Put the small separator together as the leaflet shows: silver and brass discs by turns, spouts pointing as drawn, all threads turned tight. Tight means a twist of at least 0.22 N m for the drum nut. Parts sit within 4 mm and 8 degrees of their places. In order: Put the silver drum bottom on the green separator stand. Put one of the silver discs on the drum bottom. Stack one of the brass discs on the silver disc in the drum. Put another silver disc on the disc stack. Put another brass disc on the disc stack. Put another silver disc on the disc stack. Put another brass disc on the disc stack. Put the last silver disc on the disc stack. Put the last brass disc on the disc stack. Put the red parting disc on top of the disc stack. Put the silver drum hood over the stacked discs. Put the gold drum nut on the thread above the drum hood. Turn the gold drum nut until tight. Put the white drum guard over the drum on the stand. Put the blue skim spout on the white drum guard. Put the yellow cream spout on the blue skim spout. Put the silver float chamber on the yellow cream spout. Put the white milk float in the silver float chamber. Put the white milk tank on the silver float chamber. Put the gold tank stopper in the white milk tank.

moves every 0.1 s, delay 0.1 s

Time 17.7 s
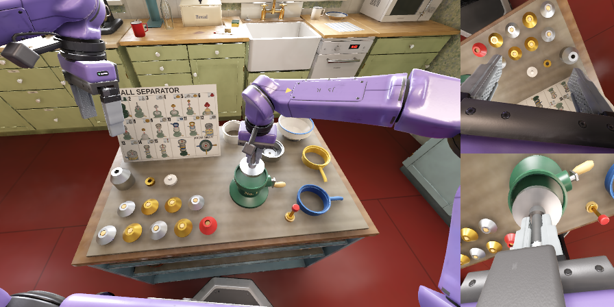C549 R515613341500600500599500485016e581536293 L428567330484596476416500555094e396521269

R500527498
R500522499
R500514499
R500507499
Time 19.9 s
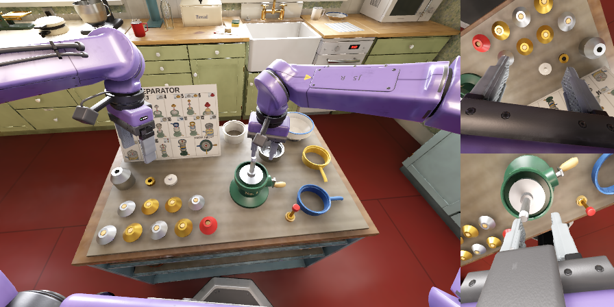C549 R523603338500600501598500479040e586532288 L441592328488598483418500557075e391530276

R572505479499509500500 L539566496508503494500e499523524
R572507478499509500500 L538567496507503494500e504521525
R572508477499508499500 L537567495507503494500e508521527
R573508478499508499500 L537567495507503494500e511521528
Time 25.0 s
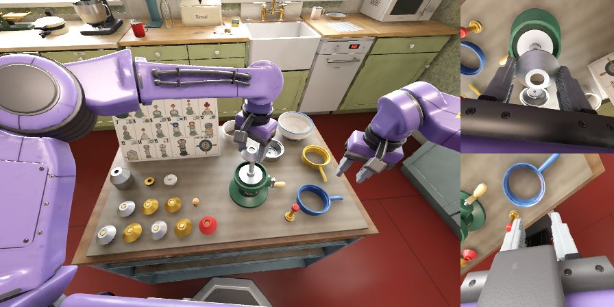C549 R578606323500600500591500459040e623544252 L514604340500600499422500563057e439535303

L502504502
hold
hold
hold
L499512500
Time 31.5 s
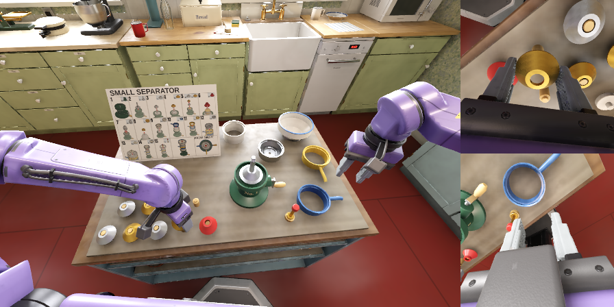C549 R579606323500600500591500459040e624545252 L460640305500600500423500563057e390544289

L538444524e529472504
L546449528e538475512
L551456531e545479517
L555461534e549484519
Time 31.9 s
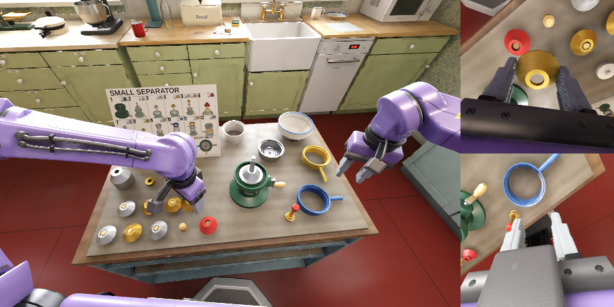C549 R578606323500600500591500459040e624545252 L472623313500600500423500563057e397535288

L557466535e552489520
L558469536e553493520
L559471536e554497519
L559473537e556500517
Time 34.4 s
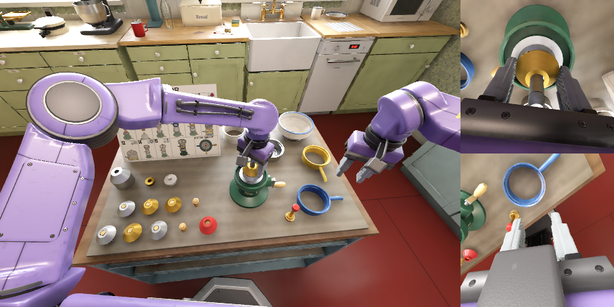C549 R578606323500600500591500459040e624545252 L515626341500600500423500564058e444542307

hold
hold
hold
hold
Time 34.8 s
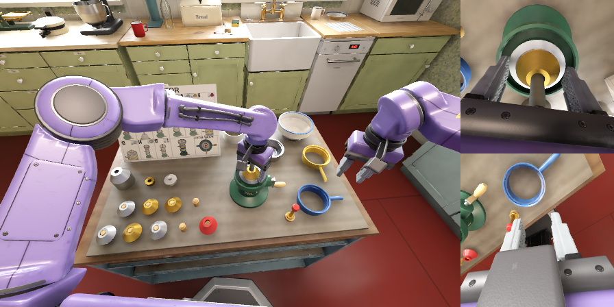C549 R578606323500600500591500459040e624545252 L515629341500600500423500564075e444543307

L496488499499500500500
L490477496498500501500
L473476488497500502500
L456484480495500504500e465483492
L443496474493500506500e457487493
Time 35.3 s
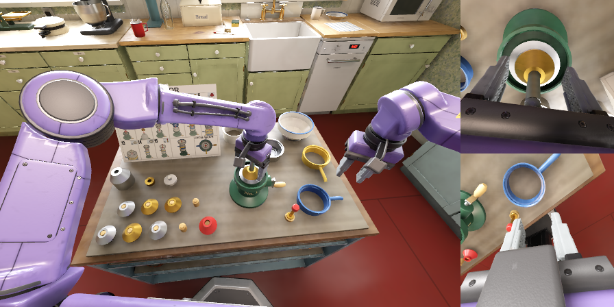C549 R578606323500600500591500459040e624545252 L512624339499600499423500564075e441540306

L437504472491500507500e456492493
L436510471490500508500e458495492
L436513470490500508500e460497491
L436514470490500508500e461499490
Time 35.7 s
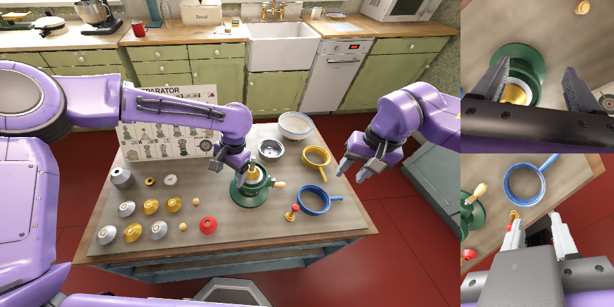C549 R579606323500600500591500459040e624545252 L494624331493599491423500564075e428537304

L436515469490500508500e462500489
L435516469490500508500e463502489
L436517470490500509500e464503488
L436518470490500509500e465505488
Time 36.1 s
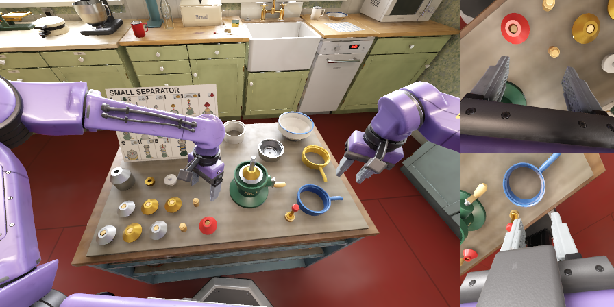C549 R578606323500600500591500459040e624545252 L474628322485597481423500563075e415537300

L437519470490500508500e466507487
L439521470491500508500e467508487
L443523470492500507500e469510487
L453524474494500506500
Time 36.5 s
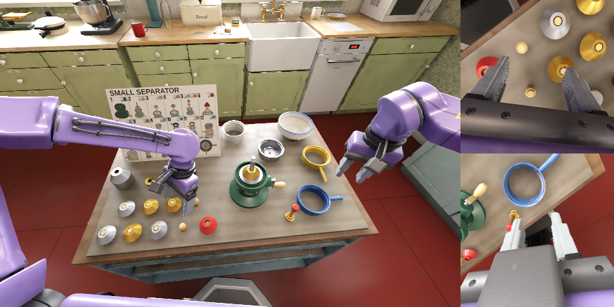C549 R578606323500600500591500459040e624545252 L455634313477593471422500563075e404539296

L465523480
L479517487
hold
hold
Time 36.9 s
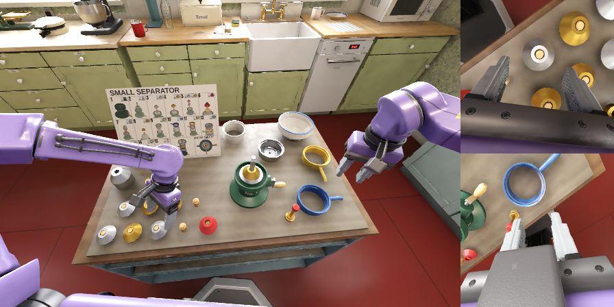C549 R579606323500600500591500459040e624545252 L442641306473590467422500563075e397542293

hold
L500501500499500500500
L500500500
hold
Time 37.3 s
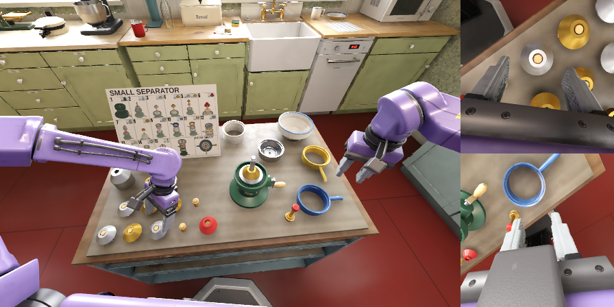C549 R578606323500600500591500459040e624545252 L441642305473590466422500563075e396542293

hold
L496510497
L493520493
L491529490e495516506
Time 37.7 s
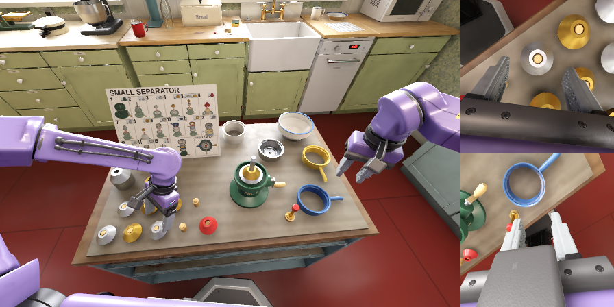C549 R578606323500600500591500459040e624545252 L441643305473590466422500563075e397542293

L491530489e495517506
L492526490e495516505
L493520492
L496513495501500500500
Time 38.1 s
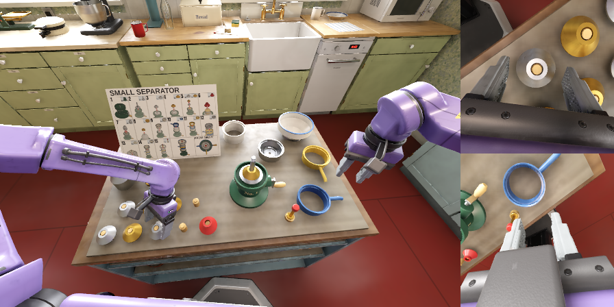C549 R578606323500600500591500459040e624545252 L438652302473590466422501563075e395547295

hold
hold
L500501500500500500460
L500500500500500500460
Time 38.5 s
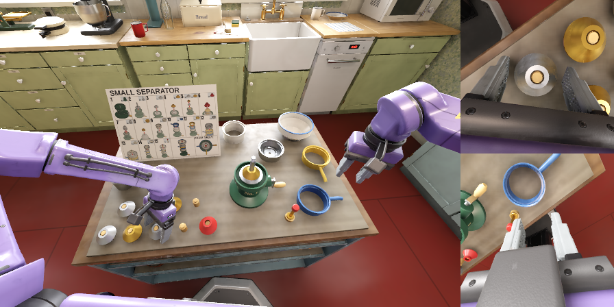C549 R578606323500600500591500459040e624545252 L437655300473590466422500563075e395549296

L500500500500500500460
L500500500500500500490
L500500500500501500490
L500500500500500500490
hold
L500500500500500500500
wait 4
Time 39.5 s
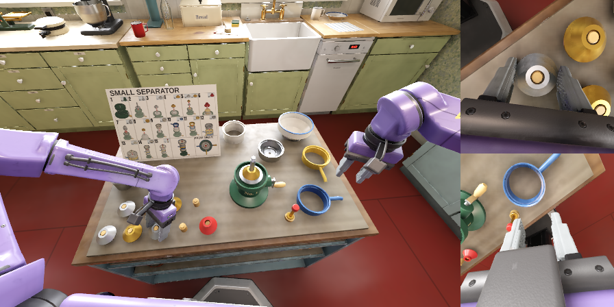C549 R578606323500600500591500459040e624545252 L437655300473590466423500563057e395549296

L500483500
L502467501500499500500e494482485
L511451506500494500500e499474483
L524445512500487500500e508472488
L537446518499479500500e520471496
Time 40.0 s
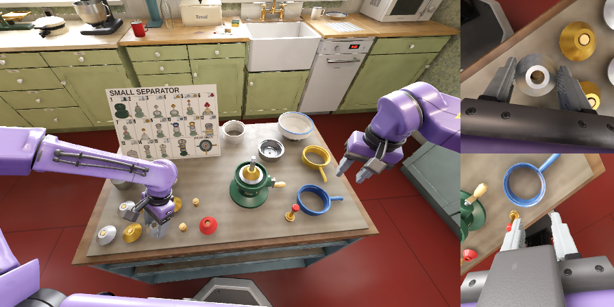C549 R579606323500600500591500459040e624545252 L438647301473590466422500562057e394545292

L548449524499473500500e528474503
L555454528499469500500e533477507
L558457530500468500500e535481508
L560459531500467500500e536484509
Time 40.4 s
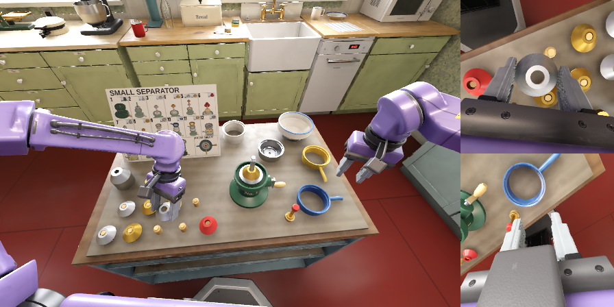C549 R578606323500600500591500459040e624545252 L451631308482590460409500540057e401536292

L562461531500467499500
L563463531500466499500
L564464531500466499500
L565466532500466499500e538493507
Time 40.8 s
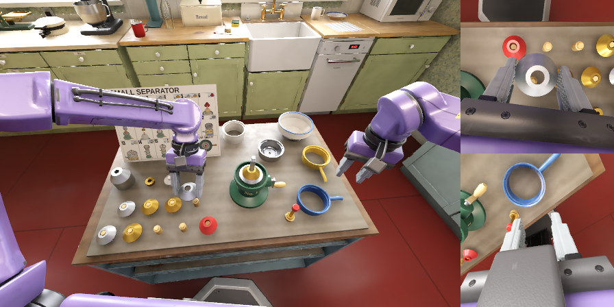C549 R578606323500600500591500459040e624545252 L470619318497590456400499506057e413531295

L566467532500467500500e539495507
L567470532500467500500e540498507
L568472531501467499500e541499506
L567478530501469499500
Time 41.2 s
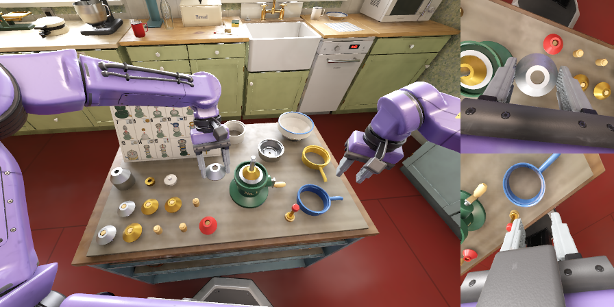C549 R578606323500600500591500459040e624545252 L490608328512590458405499470057e426529297

L564484528501473499500
L554496524500480499500
L541508518500487499500
L525511511
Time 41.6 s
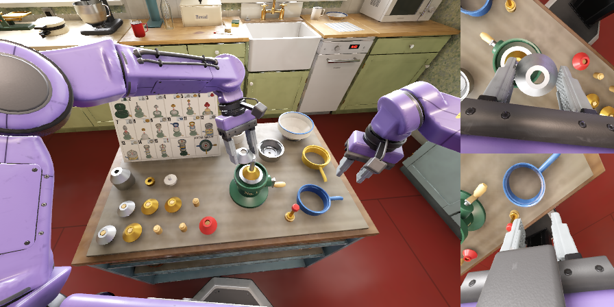C549 R578606323500600500591500459040e624545252 L510602337524590464418499443057e439530299

L512509506
hold
hold
hold
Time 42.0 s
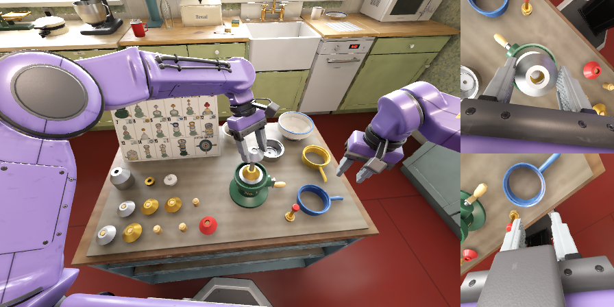C549 R578606323500600500591500459040e624545252 L516605339527590465421500439057e444533301

hold
L499511500
L499523499
L499534499
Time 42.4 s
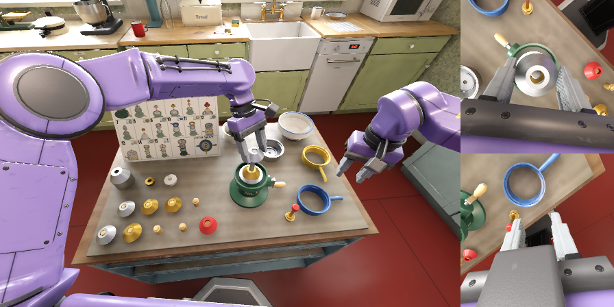C549 R578606323500600500591500459040e624545252 L516606339527590466421500438057e444533301

L499540499
L500542500
L500542500e503517510
L500536500e502516509
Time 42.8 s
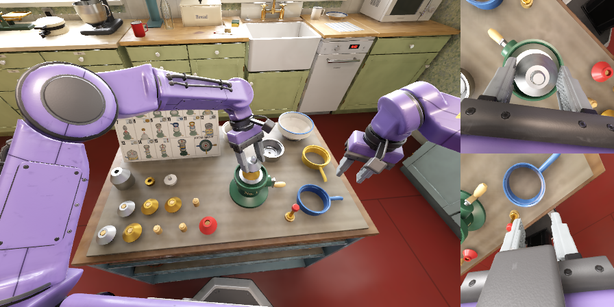C549 R578606323500600500591500459040e624545252 L516619339527590465421500439057e445537304

L499528500501500500518e501512507
L499517500
hold
hold
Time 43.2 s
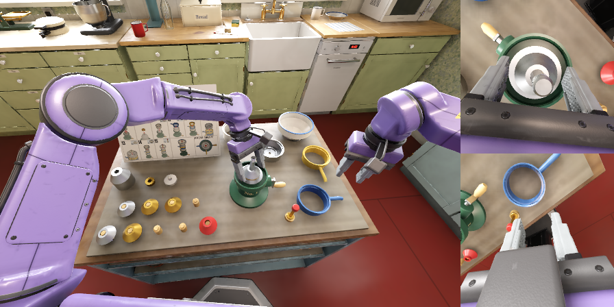C549 R578606323500600500591500459040e624545252 L516627339527590466421500439075e446542306

hold
hold
L499485500500499501500
L496471502501499501500
L484462509503498503500
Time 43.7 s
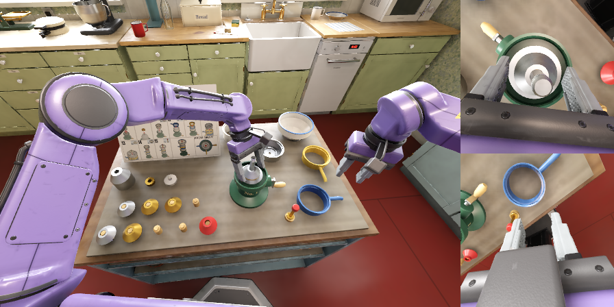C549 R578606323500600500591500459040e624545252 L516626339527590466421500438075e446541306

L470463514505497504500
L453478511507496506500
L442495503508495507500e466473481
L436510492508494508500
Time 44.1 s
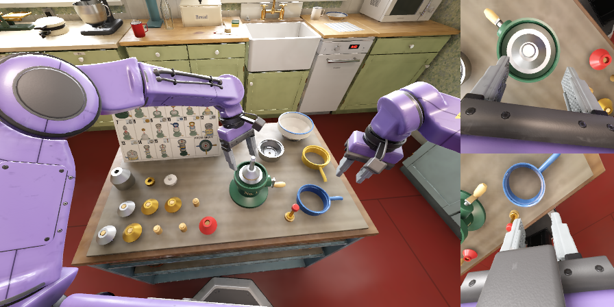C549 R578606323500600500591500459040e624545252 L506616343524593472423500436075e441534302

L435517485509494508500
L436521481509494508500
L436523479509495509500
L437525477508495509500e477480475
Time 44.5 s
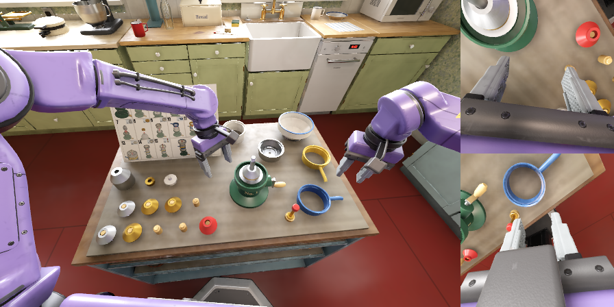C549 R578606323500600500591500459040e624545252 L486621339517597483428501431075e431525295

L437526477508494509500
L438527477508494509500
L439528477508494509500
L441530477507495509500
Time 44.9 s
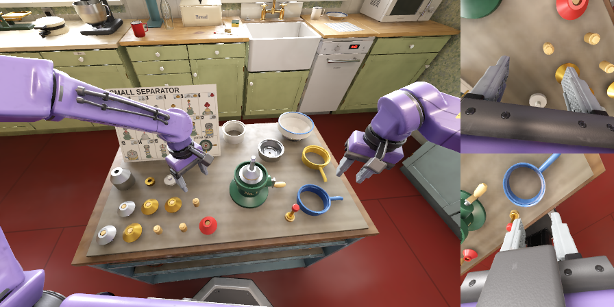C549 R579606323500600500591500459040e624545252 L466630331509599493433501426075e424519287

L445532479506495508500
L456532483504497506500e502499500
L468530488503498504500
L481522492
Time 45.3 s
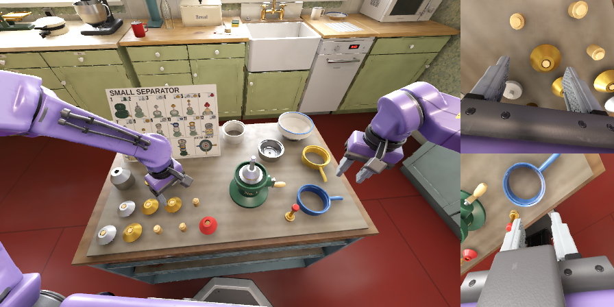C549 R578606323500600500591500459040e624545252 L450640325501600499436500423075e424516283

hold
hold
hold
L500500500
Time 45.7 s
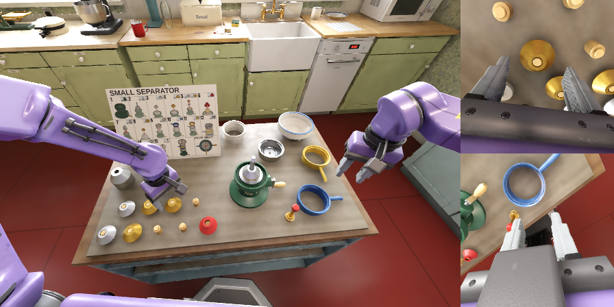C549 R578606323500600500591500459040e624545252 L446644324500600500437500423075e425517285

hold
L500501500
L500510500
L500519500
L499526500
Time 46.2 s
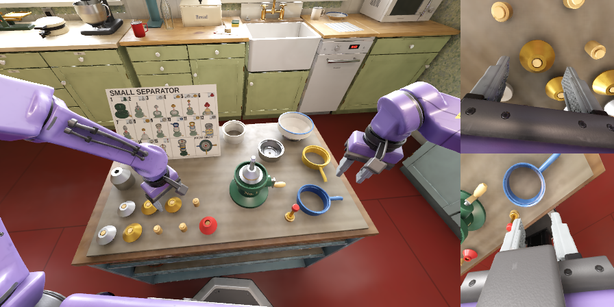C549 R578606323500600500591500459040e624545252 L446645324500600500437500423075e425518286

L500528500
L500525500
L500520499
hold
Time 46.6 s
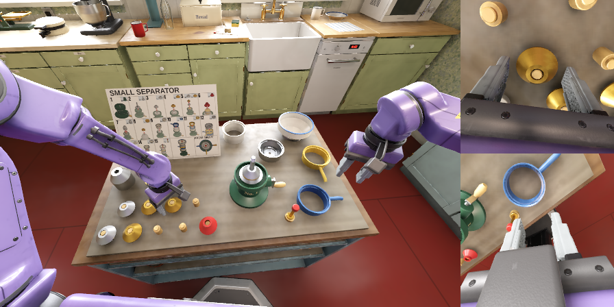C549 R578606323500600500591500459040e624545252 L446654324500600500437500423075e429522291

L500506500
L500502500
L500501500500500500460
L500500500500500500460
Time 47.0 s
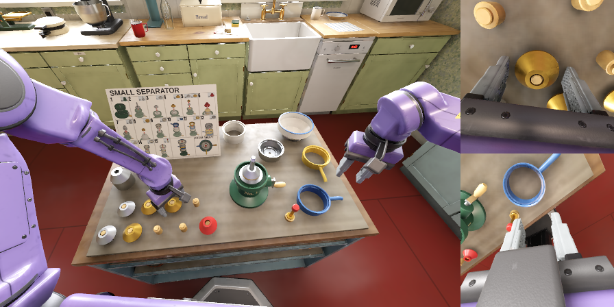C549 R578606323500600500591500459040e624545252 L446656324500600500437500423070e430524294

L500500500500500500460
L500500500500500500490
L500500500500500500490
L500500500500500500490
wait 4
L499484500
L501467500500501500500e483482477
L511450502500507500500
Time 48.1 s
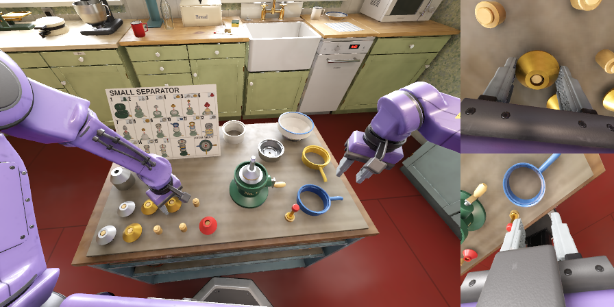C549 R578606323500600500591500459040e624545252 L446654323500600500437500423057e430524293

L522443503499515500500
L536443506499524500500
L547446509499531500500
L555450511500536500500
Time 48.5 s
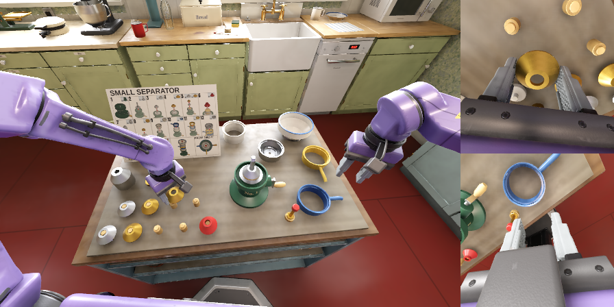C549 R579606323500600500591500459040e624545252 L453637325500600500425500434057e424516283

L559453512500538500500e501500500
L561456513500538500500e505504507
L562458514500538500500
L563460515500538499500
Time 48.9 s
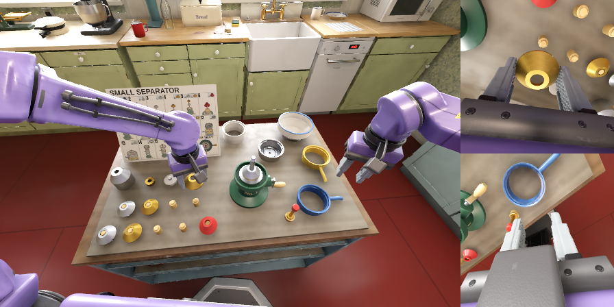C549 R578606323500600500591500459040e624545252 L472622329499600500405499470057e425515282

L564462515500538499500
L566464516500537499500
L566467517500537499500e531516523
L565472517500534500500e535519524
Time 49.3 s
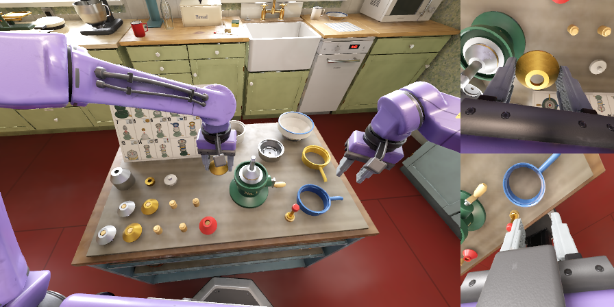C549 R578606323500600500591500459040e624545252 L492610334499600500401499511057e431518287

L561478516500530500500
L552491514500522499500
L540503511500514499500
L525508507
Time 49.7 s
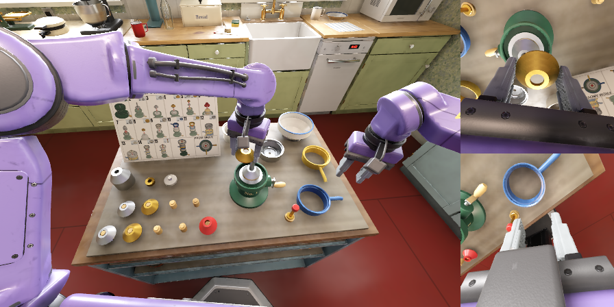C549 R578606323500600500591500459040e624545252 L510604339499600500409500541057e442524294

hold
hold
L501501500
hold
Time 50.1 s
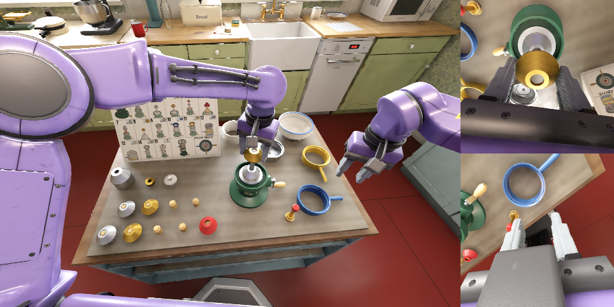C549 R578606323500600500591500459040e624545252 L515606341500600500410500544057e448527296

hold
L500511500
L501523500
L500533500
L501537501
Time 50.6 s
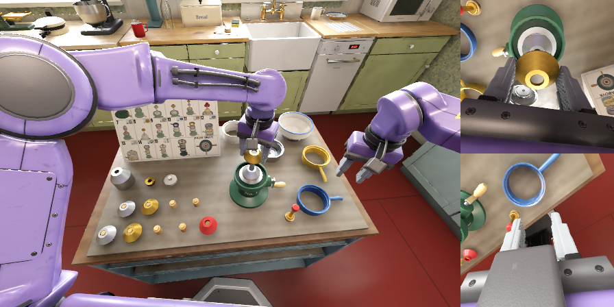C549 R578606323500600500591500459040e624545252 L515608341500600500410500544057e448528297

L500539501e504515511
L500539500e504516511
L500534499
L500526500501501500518
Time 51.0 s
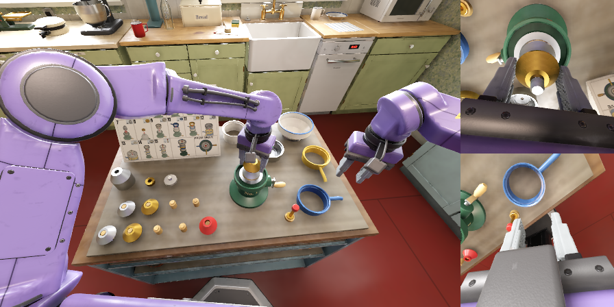C549 R578606323500600500591500459040e624545252 L515620341500600500410500544057e450533300

L500516500
hold
hold
hold
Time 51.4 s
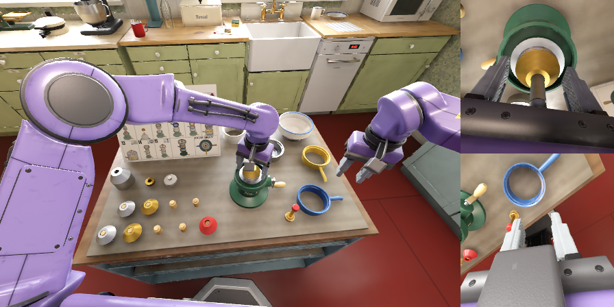C549 R578606323500600500591500459040e624545252 L515627341500600501411499545075e451535301

hold
L495485498500502500500
L488471496500505500500
L470468489500512500500
